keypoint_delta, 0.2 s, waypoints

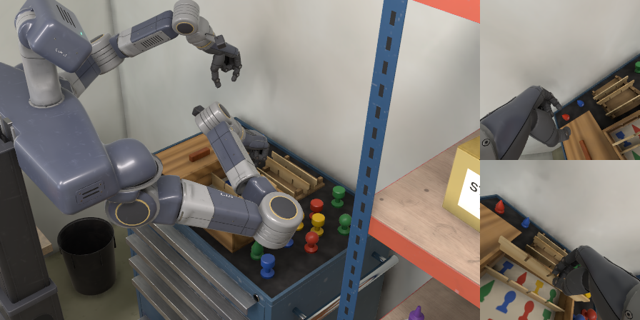R 29 944 1290, 6 100 5, 76 -7 64, 0, tips 15 39 125, 24 53 126, 6 53 126, -10 41 57, -22 41 52. L -36 793 1477, 0 100 0, -76 0 -65, 24, tips 15 -20 124, 15 -74 125, 6 -43 74, -10 -40 66, -22 -39 60. Base. Camera 1090, 0 58 81, 100 0 0

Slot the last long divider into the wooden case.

R443520455492499494492501494t502515494i498492497m500492496r499501499l500501499 L500500500497501498504501504t500500501i500500500m500500499r500500500l501500500 B500500500
